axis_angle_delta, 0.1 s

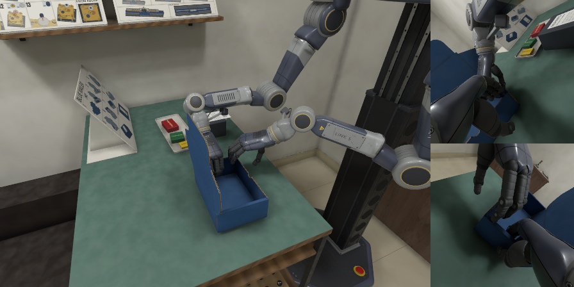R 510 -122 828, 1 0 -100, -10 100 0, 3, tips 16 49 120, 20 68 125, 5 66 124, -13 64 121, -27 65 109. L 415 -82 873, 20 -12 -97, -84 48 -24, 64, tips 15 -9 124, 22 -92 124, 4 -85 125, -13 -84 121, -27 -87 109. Base. Camera 732 482 1387, -29 -77 -57, -93 37 -2

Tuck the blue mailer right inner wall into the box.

right position: -0.1 0.2 -0.8; rotation: -0.62 0.77 0.17 0.7; gripper: 0.0; thumb: 0.4 2.6 -1.6; index: 0.0 -2.0 -0.7; middle: 0.0 -1.0 -0.4; ring: 0.0 -0.4 -0.1; little: 0.0 0.0 0.0
left position: -0.3 0.4 -2.7; rotation: 0.57 0.82 0.06 5.9; gripper: 4.9; thumb: 0.0 0.0 0.0; index: 0.0 1.4 0.2; middle: 0.0 0.0 0.0
base: 0.0 0.0 0.0
